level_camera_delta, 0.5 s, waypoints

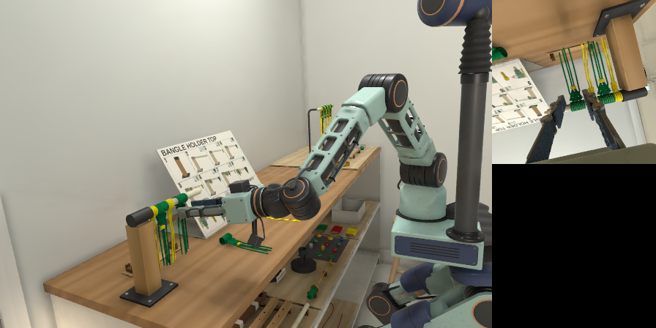R -149 272 802, -86 18 48, -48 0 -88, 42. Base. Camera 423, -2 21 98, 100 8 0

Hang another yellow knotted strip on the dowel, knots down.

R573502565480499461500 B500500500
